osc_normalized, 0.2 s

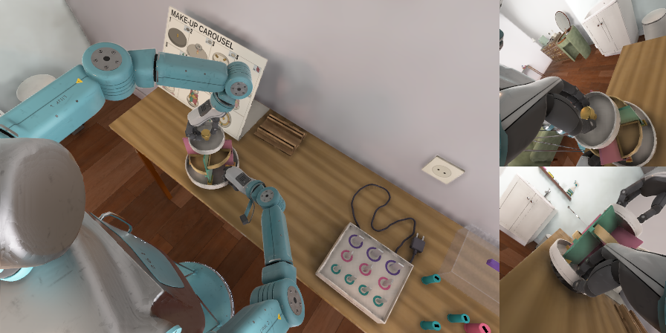R 456 66 45, 8 46 -88, 15 87 47, 1, tips 15 36 124, 23 52 125, 7 52 124. L 471 157 228, 0 0 -100, 83 -55 1, 29, tips 16 -25 125, 24 -68 125, 6 -70 125. Base. Camera 172 -249 923, 37 29 -88, 63 -78 1

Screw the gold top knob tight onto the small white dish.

[0.000, 0.000, 0.000, 0.000, 0.000, 0.000, 1.00, 0.000, 0.000, 0.000, 0.000, 0.000, 0.000, 0.000, 0.000, 0.000, 0.000, 0.000, 0.000, -0.002, 0.003, 0.068, 0.34, 0.000, 0.000, 0.000, 0.000, -0.014, 0.000, 0.000, 0.000, 0.000, 0.000, 0.000, 0.000]
